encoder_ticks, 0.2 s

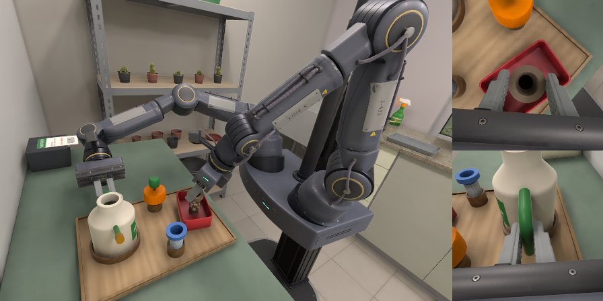R joints 7 77 22 38 26 79 75, 642 14 78, -16 91 -37, 99 17 0, 13. L joints -49 26 -34 121 23 19 131, 431 48 95, 34 -33 -88, -69 -72 0, 44. Torso joints 506. Base. Camera 587 490 471, -41 -79 -46, -91 40 13
2125,2919,2299,2477,2345,2947,2903,13,1495,2340,1663,3430,2315,2266,3541,44,506,0,0,2048

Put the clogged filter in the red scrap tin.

2125,2919,2298,2476,2345,2948,2905,7,1498,2342,1667,3431,2318,2263,3539,62,506,0,0,2048
